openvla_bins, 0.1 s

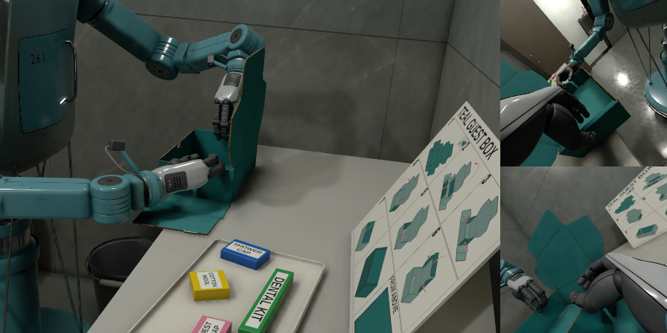R -96 -11 1136, 21 -25 95, 97 -3 -22, 17, tips 22 34 123, 21 67 125, 6 67 125. L -60 -79 1323, -7 95 32, 21 -30 93, 29, tips 15 -25 124, 21 -69 125, 4 -69 125. Camera 456, 7 -94 -34

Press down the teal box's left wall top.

128 128 128 128 128 128 67 128 128 128 128 128 128 128 128 128 129 123 130 129 128 129 101 128 132 128 128 126 128 128 124 128
